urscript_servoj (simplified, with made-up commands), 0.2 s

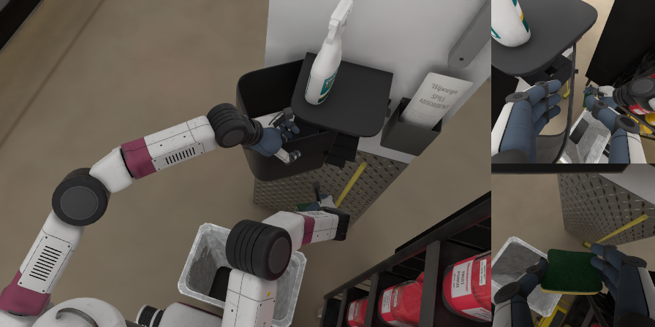R joints 120 -11 -31 94 94 -43 -27, 636 -300 1066, 45 21 -87, 56 -82 10, 66, tips 0 -48 145, 23 35 147, 0 35 147, -23 42 147. L joints 120 -8 64 47 -43 -46 80, 672 -188 1353, 41 -58 -71, -82 -57 0, 38, tips 0 29 145, 23 -27 146, 0 -27 146, -23 -27 146. Torso joints 356. Camera 197 -211 2177, 42 13 -90, 31 -95 1
right: servoj([2.0915, -0.1902, -0.5342, 1.6341, 1.6441, -0.7484, -0.4722])
right: rq_move(121)
right: set_thumb([0.000, -0.048, 0.145])
right: set_index([0.023, 0.035, 0.147])
right: set_middle([0.000, 0.035, 0.147])
right: set_ring([-0.023, 0.042, 0.147])
left: servoj([2.0870, -0.1341, 1.1249, 0.8229, -0.7419, -0.8046, 1.4027])
left: rq_move(178)
left: set_thumb([0.000, 0.029, 0.145])
left: set_index([0.023, -0.027, 0.146])
left: set_middle([0.000, -0.027, 0.146])
left: set_ring([-0.023, -0.027, 0.146])
set_torso([0.356])

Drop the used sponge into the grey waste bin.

right: servoj([2.0643, -0.1852, -0.4339, 1.6777, 1.6397, -0.6474, -0.5239])
right: rq_move(129)
right: set_thumb([0.000, -0.045, 0.145])
right: set_middle([0.000, 0.035, 0.146])
right: set_ring([-0.023, 0.036, 0.147])
left: servoj([2.1461, -0.0740, 1.1308, 0.9088, -0.7360, -0.8126, 1.4266])
left: rq_move(175)
left: set_thumb([0.000, 0.030, 0.145])
left: set_index([0.023, -0.028, 0.146])
left: set_middle([0.000, -0.028, 0.146])
left: set_ring([-0.023, -0.028, 0.146])
